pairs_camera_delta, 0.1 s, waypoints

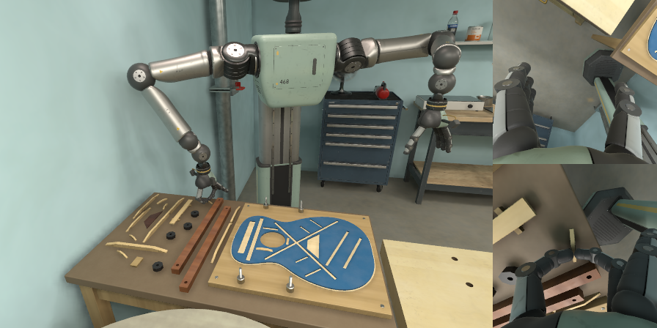R -168 163 1274, 7 89 46, 62 -39 68, 0, tips 0 -11 130, 23 99 133, 0 7 131, -23 99 132. L 655 -57 1050, 3 91 41, -98 10 -14, 126, tips 0 76 145, 23 -74 147, 0 -74 147, -23 -74 147. Base. Camera 670, -3 -91 -41

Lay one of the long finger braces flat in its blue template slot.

R: position x=+0 y=+1 z=+0 rotation rx=+0.0 ry=-0.4 rz=-0.2 thumb thumb_x=+0 thumb_y=+4 thumb_z=-3 index index_x=+0 index_y=-4 index_z=+3 middle middle_x=+0 middle_y=-5 middle_z=-4 ring ring_x=+0 ring_y=-5 ring_z=+4 | L: position x=-1 y=+0 z=+0 rotation rx=-0.4 ry=-0.1 rz=+0.2 | base forward=+0 left=+0 turn_left=+0.1
